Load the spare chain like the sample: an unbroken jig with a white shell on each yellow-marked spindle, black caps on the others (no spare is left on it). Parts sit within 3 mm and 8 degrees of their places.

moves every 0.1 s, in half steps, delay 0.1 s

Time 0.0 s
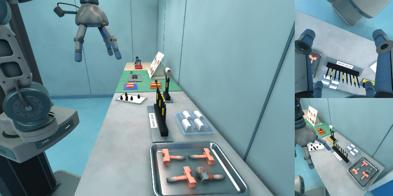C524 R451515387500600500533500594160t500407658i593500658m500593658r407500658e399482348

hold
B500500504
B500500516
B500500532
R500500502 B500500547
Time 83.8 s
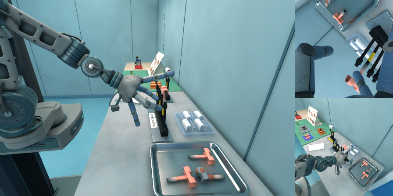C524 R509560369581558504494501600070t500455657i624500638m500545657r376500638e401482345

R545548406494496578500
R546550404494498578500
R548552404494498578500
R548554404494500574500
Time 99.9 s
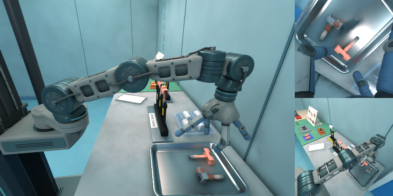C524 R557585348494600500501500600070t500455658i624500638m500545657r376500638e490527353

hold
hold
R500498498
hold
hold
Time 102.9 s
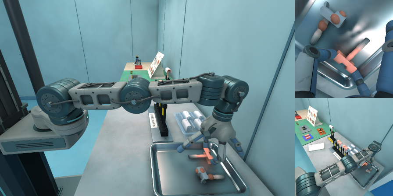C524 R559602348494600500502500600053t500465658i615500646m500538658r385500645e491543351

Rt500512496i493500505m500481494r505500503
Rt500515494i493500504m500476491r505500503
R500498500i495500503r504500503
R500484500i496500502m500476491r504500503
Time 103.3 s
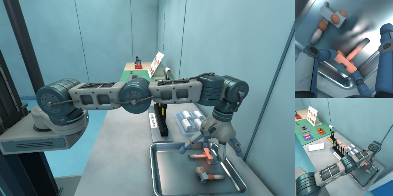C524 R559602348494600500502500600052t500466657i607500651m500538658r391500649e491543351

R500464500t500514495i495500502r504500503
R500436502i496500502r506500503
R497412506500500498500i495500502r507500504
R491394517
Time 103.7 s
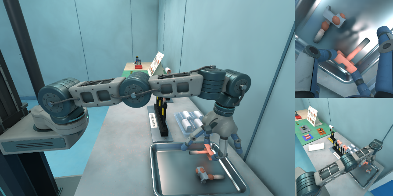C524 R559595348494600500502500600052t500467657i601500654m500538658r396500652e491536352

R486386526499498496500
R480386539499498496500
R474390547499498494500
R471394556501498492500e450424547
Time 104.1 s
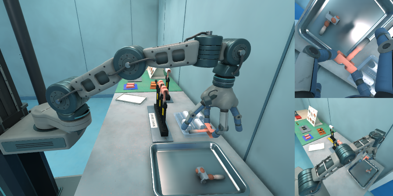C524 R556572353498600500501500600052t500467657i597500656m500538658r401500655e487515358

R468400564502496488500e445440540
R463406569501496484500e437440528
R460414571501498480500e422436522
R457418578502498476500
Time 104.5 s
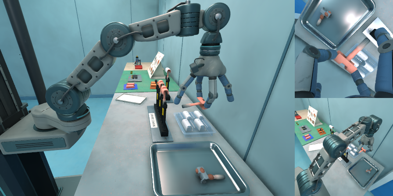C524 R550551366507600500499500600052t500467657i597500656m500538658r402500655e475501366

R454422584502498472500
R452428585501498466500
R451432591502498460500
R448440597501496456500
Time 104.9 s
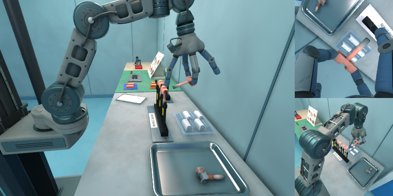C524 R541535383528596502498499600052t500467657i597500656m500538658r402500655e455488369

R444448594502498452500
R443458600503498446500
R443468602501498441500
R443484602502498438500
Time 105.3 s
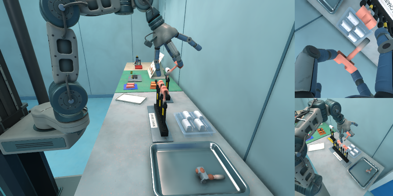C524 R531523404560580504495498600052t500467657i597500656m500538658r402500655e432482367

R443502604500498435500
R445524603501500433500
R450544597501500433500
R458568584501498443500
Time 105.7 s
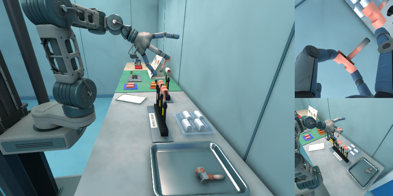C524 R519522425589545506494499600052t500467657i597500656m500538658r402500655e431482366

R467588566500498460500
R480594537500500478500e486534638
R491586517e485544593
R498564500e490536547
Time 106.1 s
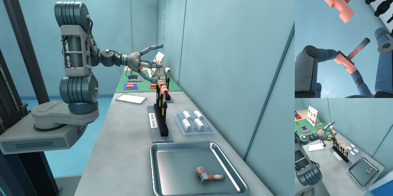C524 R512537439599515507492501600052t500467657i597500656m500538658r402500655e432485396

R500540500e497522522
R500518502
R500506500500500500500
R500500498
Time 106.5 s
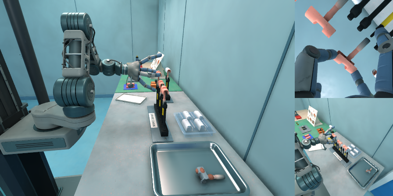C524 R512547439599514507493500600052t500467657i597500656m500538658r402500655e430491403

Rt500513496m500475490r501500500
hold
R500502498502498500500
R500504498502496500500
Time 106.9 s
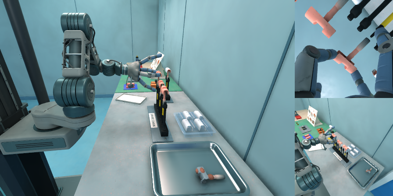C524 R512547439599514507493500600052t500466657i597500656m500537657r402500656e430491403

R498504498502496500500
R500506498
R500504500
hold
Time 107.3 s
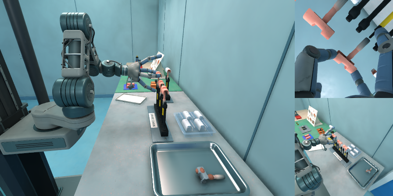C524 R512548439599514509491499600052t500466657i597500656m500537657r403500656e430491403

hold
R500500500
hold
hold
R500502500
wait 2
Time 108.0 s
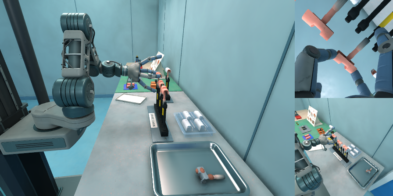C524 R512548439599514509491499600052t500466657i597500656m500537657r403500656e430491403

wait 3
R500502500
R500504500
R500508500
R500510500
R500510500
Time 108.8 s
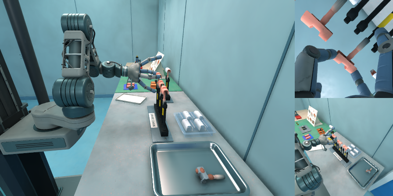C524 R512549439599514509491499600052t500466657i597500656m500537657r403500656e430491404

R500510500
R500512500
R500512500
R500512500
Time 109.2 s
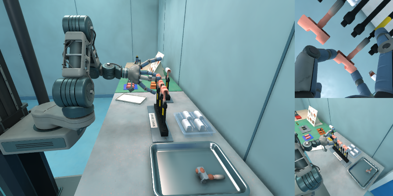C524 R512551439599514509491499600052t500466657i597500656m500537657r403500656e430493406

R500512500
R500508500
hold
hold
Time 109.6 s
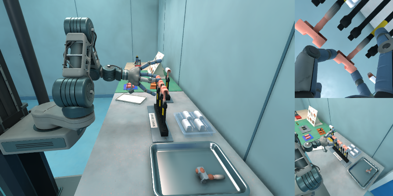C524 R512554439599514509491499600052t500466657i597500656m500537657r403500656e430494408

Rt500511496m500481493
Rt500504499m500493498
Rt500499500m500501500
Rt500497500m500503500
Rt500495500m500505500
Rt500492500i512500494m500506500r488500493
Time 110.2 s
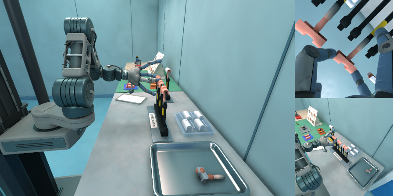C524 R512554439599514509491499600056t500464658i597500656m500539657r403500656e430494408

Rt500494500i518500490m500503500r482500490
Rt500497500i515500491r484500490
Ri514500490r488500492
Ri511500491r489500492
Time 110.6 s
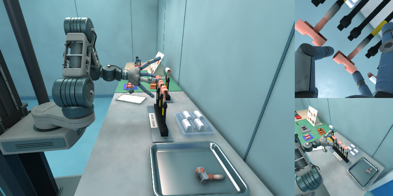C524 R512554439599514509491499600068t500457658i612500648m500544658r388500647e430494408

Ri509500493
Rr495500495
hold
hold
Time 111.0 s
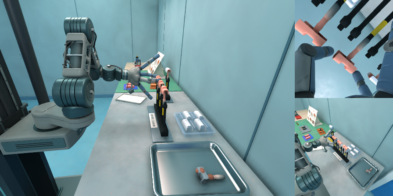C524 R512554439599514509491499600068t500457658i623500639m500544658r377500639e430494408

Rr499500499
hold
R488500498
R470496497t500502500m500499500
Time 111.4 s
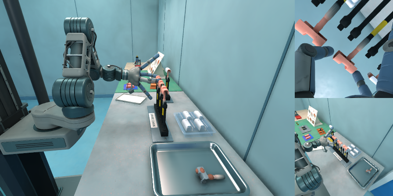C524 R512554439599514509491499600068t500457658i624500638m500544658r376500638e430494408

R456494495t500513500m500488500
R450492496e469498481
R461486490502500502500t500513500m500488500e472500457
R487476478503502505500t500513500m500488500e489488444
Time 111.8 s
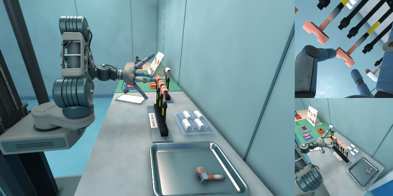C524 R504553439599514509491499600050t500467658i624500638m500536658r376500638e425493405

R520466461510504512500t500513500m500488500
R545456446522506526500m500487500
R555450432534510540500t500506500m500494500
R559450424543516547500m500494500
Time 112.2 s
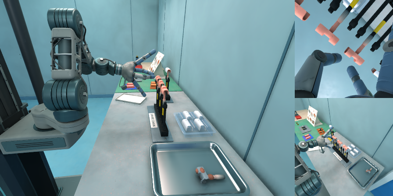C524 R506546431597523508494490599021t500481658i624500638m500522658r376500638e426487388

R560456427545520550500t500505498m500494497
R562460427544524552500t500501500m500497500
R565468425542528551500
R567478424538532551500
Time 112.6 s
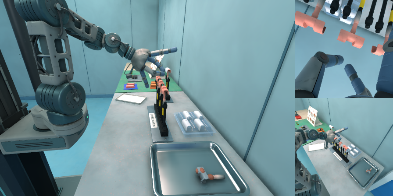C524 R519538416584554506517462591010t500486657i624500638m500515656r376500638e426482361

R569490424536536552500
R571502424532538552500
R569520424528542551500
R566538430524546550500
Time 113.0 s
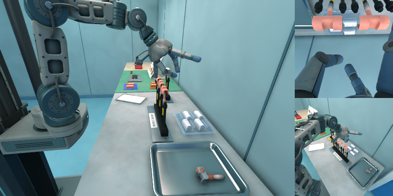C524 R532536400560580505555454570012t500485658i624500638m500516658r376500638e431482362

R561554437518550550500
R553570446514550549500
R543584456510550548500
R534596465507552546500e620574511
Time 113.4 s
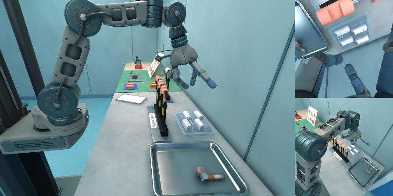C524 R544547387528596503588473539012t500485658i624500638m500516658r376500638e456490368

R524600476502544537500e598576506
R515600484500528524500
R507584493500512512500
R502558498500504502500
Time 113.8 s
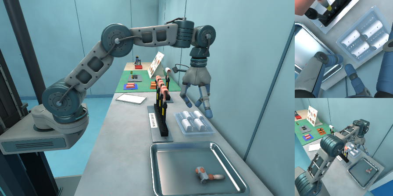C524 R549568381501600500600499510012t500485658i624500638m500516658r376500638e477504369

R500532500
hold
R500502500500500500500
hold
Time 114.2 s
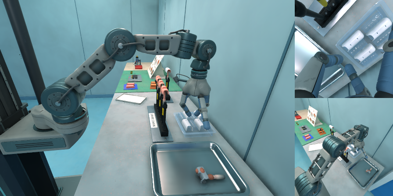C524 R549576380500600500600500508012t500485658i624500638m500516658r376500638e478506369

hold
hold
B507500500
B519500500
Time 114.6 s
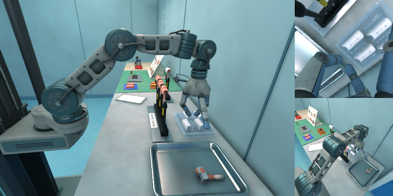C524 R549576381500600500600500508012t500485658i624500638m500516658r376500638e478506369

B526500500
B522500500
hold
hold
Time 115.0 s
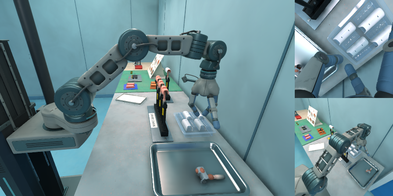C524 R559577382500600500600500508012t500485658i624500638m500516658r376500638e487506370

hold
hold
hold
hold
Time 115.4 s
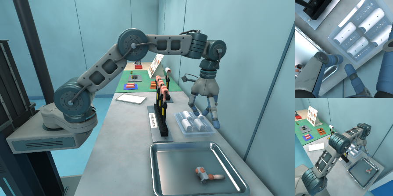C524 R558576382500600500600500508012t500485658i624500638m500516658r376500638e487506370

hold
hold
R508514501
R518530501
R530542501
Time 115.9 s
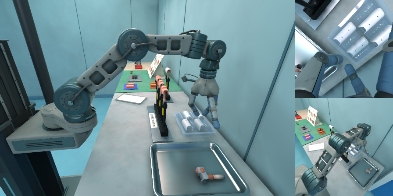C524 R559577382500600500600500508012t500485658i624500638m500516658r376500638e488507370

R532544501
R522546502
R510546502
R502542500
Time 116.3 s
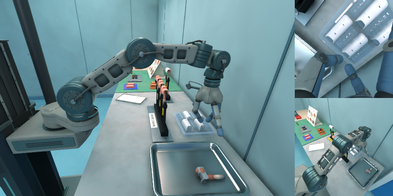C524 R564586382499600500600501508012t500485658i624500638m500516658r376500638e493513372

R500538500
R500522500
R500508500
R500500500
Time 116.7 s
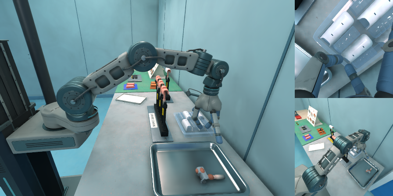C524 R565594382500600500600500508012t500485658i624500638m500516658r376500638e495515372

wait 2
R499500506
R498500512
R500500514
R500500512
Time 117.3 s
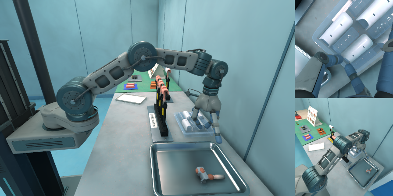C524 R565594383500600500600500508012t500485658i624500638m500516658r376500638e494515373

R499500508
R499498506t500495500m500505500
R499492506t500487500m500512500
R500486510
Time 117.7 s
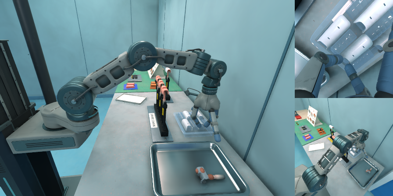C524 R564594385500600500600500508014t500484658i624500638m500516658r376500638e494515374

R499486534
R496490560
R494496578
R494500576e500506538
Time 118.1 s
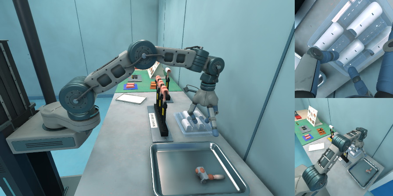C524 R564591392500600500600500508036t500472658i624500638m500527658r376500638e494514378

R496504550e500510524
R499506520
R499510504
R500512500
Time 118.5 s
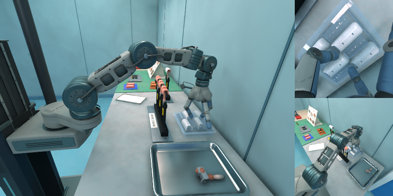C524 R563592403500600500600500508037t500472658i624500638m500528658r376500638e495515383

R500516500
R500516498
R500514498
R500510500
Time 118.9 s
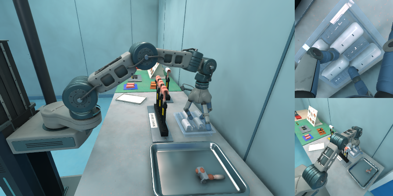C524 R563595403500600500600500508037t500472658i624500638m500528658r376500638e495516383

R500506500
hold
hold
Rt500506500m500494500
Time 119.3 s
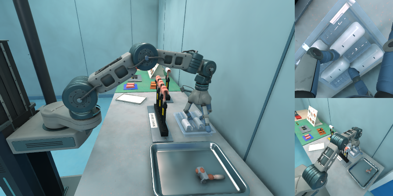C524 R563597403500600500600500508037t500472658i624500638m500528658r376500638e495517383

hold
Rt500507499m500494499
Rt500507499m500494499
Rt500503499m500496499
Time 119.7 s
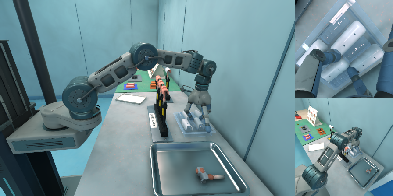C524 R563596403500600500600500508026t500478658i624500638m500523658r376500638e495517383

Rt500504498i498500502m500492497r503500502
Ri495500504m500492496r505500505
Rt500505498i494500506m500491496r507500506
Ri493500505r507500505
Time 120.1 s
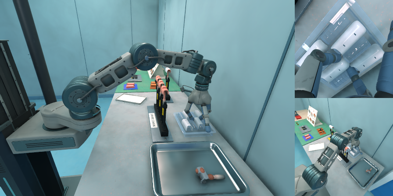C524 R563596403500600500600500508024t500479658i621500641m500522658r379500641e495517383

Ri493500505r506500505
Ri494500504r506500505
Ri493500505r507500505
R500496500i494500504r501500501
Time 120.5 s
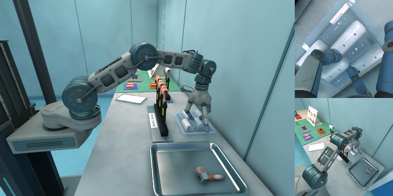C524 R563596403500600500600500508024t500479658i613500647m500522658r387500647e495517383

R500480500
R498456500i497500502r499500499
R488424500r498500499
R474402500
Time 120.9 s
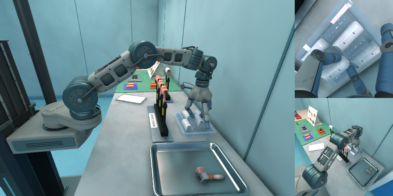C524 R563590403500600500600500508024t500479658i608500651m500522658r388500648e494515383

R454392499r501500500
R436392498r500500499
R424398496r501500500
R417402497r505500503e427444474
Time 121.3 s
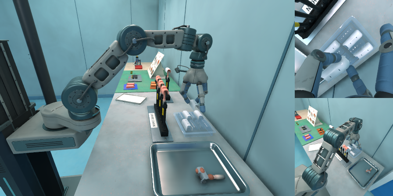C524 R552568403501600500600499508024t500479658i607500651m500522658r388500647e485503381

R412408496e428452470
R406412495e424456470
R404420495500502502500e420456471
R405432497e417452485
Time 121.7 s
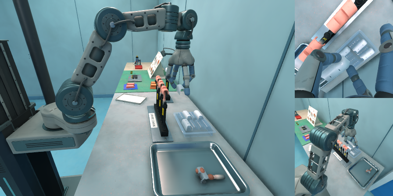C524 R534549402501600500600499508024t500479658i607500651m500522658r392500650e469492375

R419458497e426458492
R437484500
R466508499
R488522496
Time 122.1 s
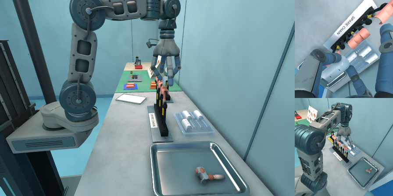C524 R519542401501600500600499507024t500479658i607500651m500522658r392500650e454484371

R498518500
R500508502
hold
hold
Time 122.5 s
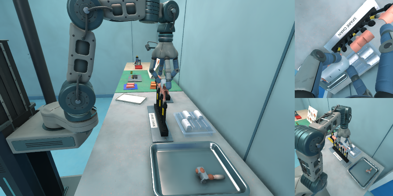C524 R518544401500600500600500507024t500479658i607500651m500522658r392500650e452484370

hold
R500502500500498500500
R502504500500494500500
R502506500500492500500
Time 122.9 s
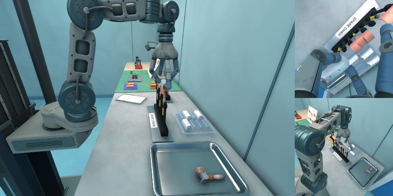C524 R518545401500600500600500508024t500479658i607500651m500522658r392500650e452484370

R502508500
R500510500
R500508500
R500508500
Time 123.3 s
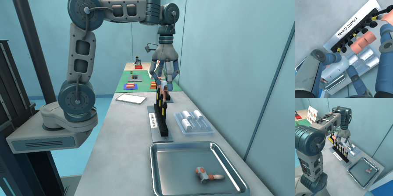C524 R518547401500600500599500511024t500479658i607500651m500522658r392500650e453484370

R500508500
R500510500
R500510500
R500512500
